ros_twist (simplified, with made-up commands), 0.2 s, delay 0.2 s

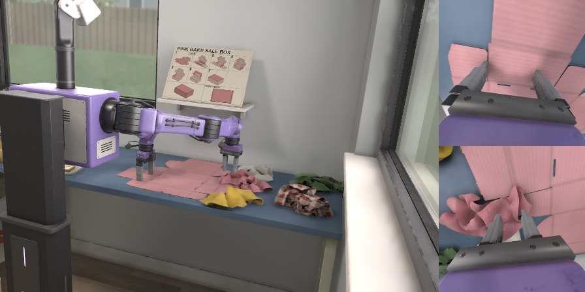R 604 -453 74, 0 0 -100, 6 100 0, 40. L 475 -79 15, 0 0 -100, 100 -1 0, 94. Base. Camera -1036 -935 629, 92 30 -25, 33 -94 7

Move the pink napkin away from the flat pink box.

right_twist: {linear: {x: 0.001, y: 0.001, z: 0.002}, angular: {x: 0.00, y: 0.00, z: 0.00}}
right_gripper: {position: 0.040}
left_twist: {linear: {x: 0.000, y: 0.000, z: 0.000}, angular: {x: 0.00, y: 0.00, z: 0.00}}
left_gripper: {position: 0.094}
cmd_vel: {linear: {x: 0.000, y: 0.000}, angular: {z: 0.00}}
